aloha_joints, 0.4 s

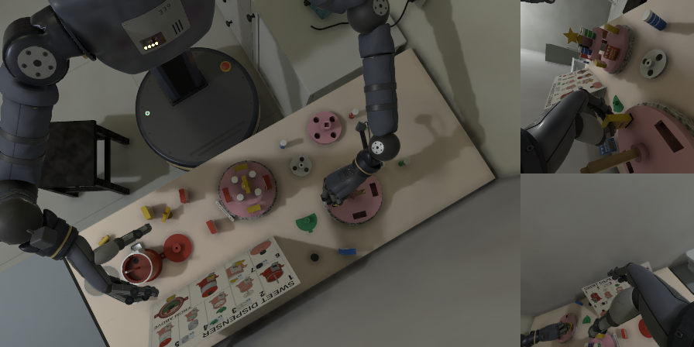R joints 38 47 3 125 65 -90 88, 518 -247 461, 30 79 -54, 87 -45 -18, 96, tips 15 -12 123, 21 106 124, 4 106 125, -13 107 122, -28 104 102. L joints 57 41 -73 68 115 -50 -116, 622 184 89, 50 -17 -85, 32 95 0, 11, tips 16 -34 124, 24 -60 125, 7 -60 126, -10 -43 56, -22 -42 51. Torso joints 684. Camera 571 -38 1201, -11 7 -99, 53 85 0
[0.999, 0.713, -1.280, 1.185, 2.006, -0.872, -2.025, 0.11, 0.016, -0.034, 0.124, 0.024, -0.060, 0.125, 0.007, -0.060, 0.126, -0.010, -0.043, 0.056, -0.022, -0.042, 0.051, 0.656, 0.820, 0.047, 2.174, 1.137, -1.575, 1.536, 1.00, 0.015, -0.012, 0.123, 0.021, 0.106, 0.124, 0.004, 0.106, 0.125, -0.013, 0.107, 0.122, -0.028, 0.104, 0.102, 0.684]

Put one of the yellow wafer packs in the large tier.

[0.988, 0.708, -1.278, 1.179, 1.999, -0.855, -2.032, 0.00, 0.016, -0.044, 0.121, 0.023, -0.055, 0.124, 0.006, -0.055, 0.123, -0.010, -0.042, 0.056, -0.021, -0.041, 0.051, 0.656, 0.820, 0.047, 2.174, 1.137, -1.575, 1.536, 1.00, 0.015, -0.012, 0.123, 0.021, 0.106, 0.124, 0.004, 0.106, 0.125, -0.013, 0.107, 0.122, -0.028, 0.104, 0.102, 0.684]
